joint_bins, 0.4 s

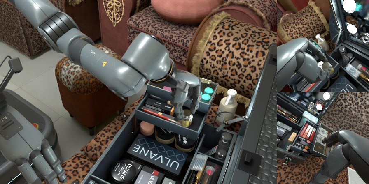R joints 79 61 -63 95 -115 73 -126, 618 -102 252, 0 0 -100, 100 0 0, 96, tips 17 -13 122, 29 106 123, 6 107 125, -18 107 121. L joints 66 7 -8 43 -16 -100 96, 752 238 213, 16 -6 -99, -13 -99 3, 9, tips 16 -27 124, 25 -62 125, 6 -44 68, -13 -41 61. Torso joints 285. Camera 967 -235 734, -45 59 -67, 79 62 0

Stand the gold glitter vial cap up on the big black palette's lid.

128 128 128 128 128 128 128 255 128 128 128 128 128 128 128 128 128 128 128 128 108 109 122 149 117 119 142 0 128 128 128 128 128 128 128 128 128 128 128 128 128
